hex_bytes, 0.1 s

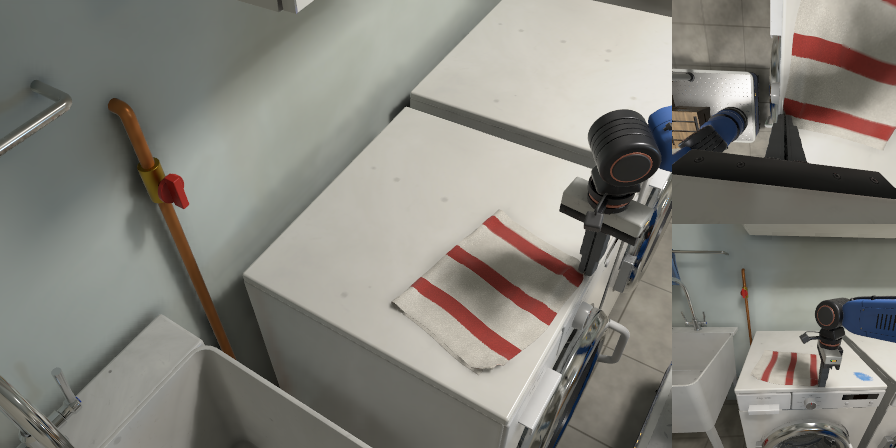R 356 921 718, 0 100 0, -74 0 67, 2. Camera 939, -7 73 68, 99 10 0

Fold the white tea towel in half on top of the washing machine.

8038137FD800800800FFF
